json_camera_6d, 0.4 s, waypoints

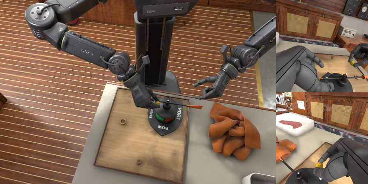R 71 40 780, 64 35 69, 11 84 -53, 3, tips 14 28 104, 13 50 105, 6 38 53, -9 36 47, -19 35 43. L 216 -3 779, -81 27 52, 6 -84 53, 24, tips 13 -14 104, 13 -64 105, 5 -36 62, -9 -33 55, -18 -33 50. Base. Camera 842, -1 -53 -85
{"right": {"position": [0.071, 0.040, 0.780], "rotation": [0.761, -0.410, -0.502, 0.106, 0.843, -0.528], "gripper": 0.003, "thumb": [0.014, 0.028, 0.104], "index": [0.013, 0.050, 0.105], "middle": [0.006, 0.038, 0.053], "ring": [-0.009, 0.036, 0.047], "little": [-0.019, 0.035, 0.043]}, "left": {"position": [0.216, -0.003, 0.779], "rotation": [-0.582, -0.464, -0.668, 0.062, -0.844, 0.533], "gripper": 0.024, "thumb": [0.013, -0.014, 0.104], "index": [0.013, -0.064, 0.105], "middle": [0.005, -0.036, 0.062], "ring": [-0.009, -0.033, 0.055], "little": [-0.018, -0.033, 0.050]}, "base": [0.000, 0.000, 0.000]}

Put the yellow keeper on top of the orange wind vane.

{"right": {"position": [0.112, 0.024, 0.798], "rotation": [0.762, -0.410, -0.502, 0.107, 0.844, -0.526], "gripper": 0.000, "thumb": [0.014, 0.036, 0.102], "index": [0.014, 0.042, 0.103], "middle": [0.006, 0.038, 0.053], "ring": [-0.009, 0.036, 0.047], "little": [-0.018, 0.035, 0.043]}, "left": {"position": [0.216, -0.003, 0.779], "rotation": [-0.582, -0.464, -0.667, 0.062, -0.844, 0.533], "gripper": 0.024, "thumb": [0.013, -0.013, 0.104], "index": [0.013, -0.064, 0.105], "middle": [0.005, -0.036, 0.062], "ring": [-0.009, -0.033, 0.055], "little": [-0.018, -0.033, 0.050]}, "base": [0.000, 0.000, 0.000]}
